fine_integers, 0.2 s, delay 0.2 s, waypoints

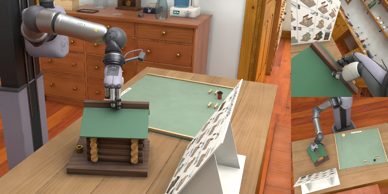R 502 -558 193, 0 0 -100, 14 -99 0, 13, tips 13 27 104, 20 52 105, 5 52 105, -8 36 47. Base. Camera 760 -1558 643, -16 91 -38, 98 18 2
50179,-55798,19335,31315,2162,-47,1274,1296,2661,10442,1996,5187,10517,515,5204,10501,-848,3588,4654,0,0,0

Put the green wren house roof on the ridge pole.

50184,-55839,19012,31314,2157,-46,46,1542,4568,9740,1861,4182,10223,428,4342,10166,-844,3544,4688,-3,14,0
